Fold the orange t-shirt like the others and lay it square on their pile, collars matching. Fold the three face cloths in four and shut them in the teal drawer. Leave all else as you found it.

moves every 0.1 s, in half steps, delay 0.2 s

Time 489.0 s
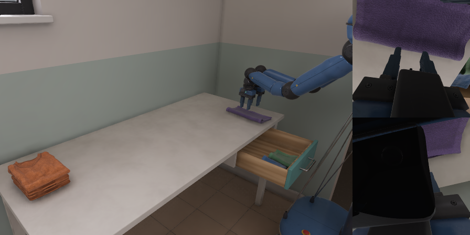C524 R636657666497600503433496574042e706608625 L616657648498600502567503426042e654602576

R498508498 L498508500
R498518498498502498500 L496516500498502498500
R496528498497504496500 L494524501496504498500
R494532497496506498500 L492532501496504498500
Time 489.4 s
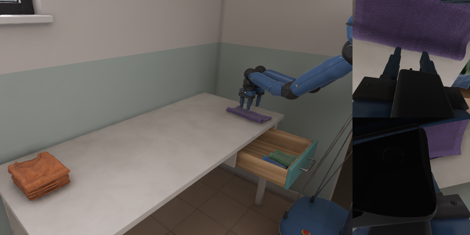C524 R636658666498600503433497574042e706608625 L615658648498600502567503426042e654602576

R496536498 L494536499498504498500
R498536500498502498500 L498534498
R500526500 L500526500
R500516500 L500516500
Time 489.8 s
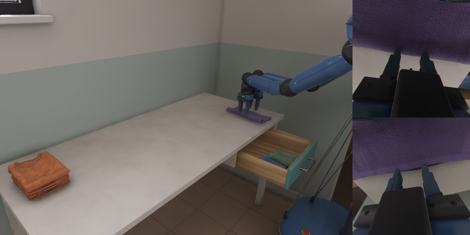C524 R635666665500600500435500576042e705607625 L614666648500600500565500424042e652599578

R500508498 L500508500
hold
hold
R500500500
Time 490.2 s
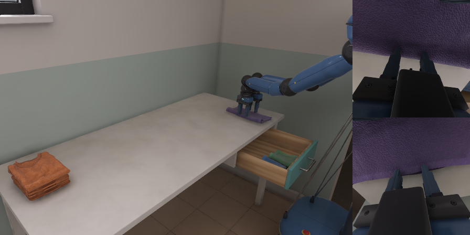C524 R635669665501600500435501576042e704606626 L614669648500600500565500424042e652598578

hold
R500504500 L500506500
R500508500 L500512500
L500512498
L500510498
